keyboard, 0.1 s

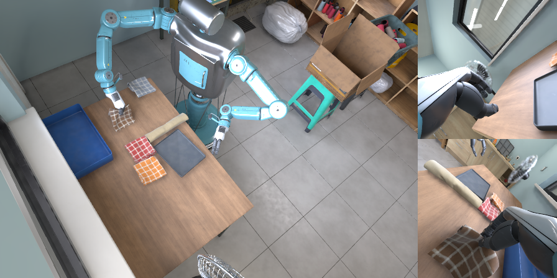R -298 1406 921, 0 100 0, 57 0 -82, 0, tips 14 36 126, 21 49 125, 4 50 125. L 218 1391 705, -14 77 -63, 16 64 75, 28, tips 15 -25 125, 21 -68 125, 4 -68 125. Base. Camera 1505, 12 87 48, 99 -13 0

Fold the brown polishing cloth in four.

R> d3 r8
